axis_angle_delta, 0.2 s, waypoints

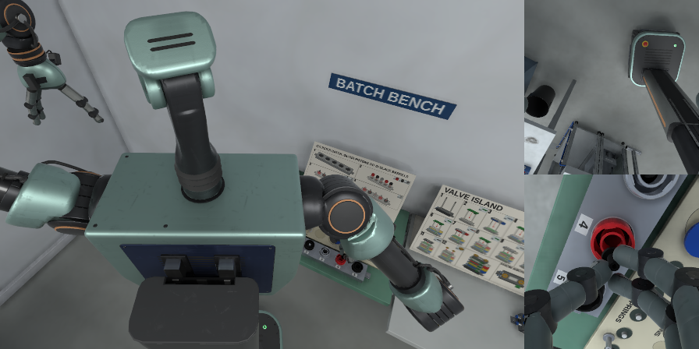R 252 -419 874, 0 0 -100, 100 4 0, 0, tips 0 -8 145, 12 10 147, -12 4 145. L 338 392 1446, 0 0 -100, 0 -100 0, 126, tips 0 75 145, 12 -74 147, -12 -74 147. Base. Camera -235 -92 1882, 66 0 -75, 0 -100 1

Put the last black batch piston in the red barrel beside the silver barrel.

right position: 0.0 0.5 -0.4; rotation: 0.89 0.37 0.28 0.2; thumb: 0.0 0.3 -0.2; index: 0.0 -0.6 -0.2; middle: 0.0 0.0 0.0
left position: 0.0 0.0 0.0
base: 0.0 0.0 0.0
